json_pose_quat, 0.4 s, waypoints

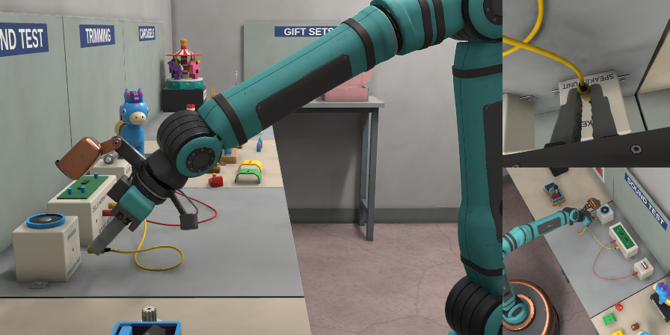R 788 122 50, 67 -5 -74, 7 100 0, 12. Camera 595 1061 389, -6 -97 -22, -100 6 0
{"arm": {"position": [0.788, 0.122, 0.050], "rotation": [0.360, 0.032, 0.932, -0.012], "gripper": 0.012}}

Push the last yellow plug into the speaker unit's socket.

{"arm": {"position": [0.805, 0.121, 0.050], "rotation": [0.361, 0.032, 0.932, -0.012], "gripper": 0.000}}
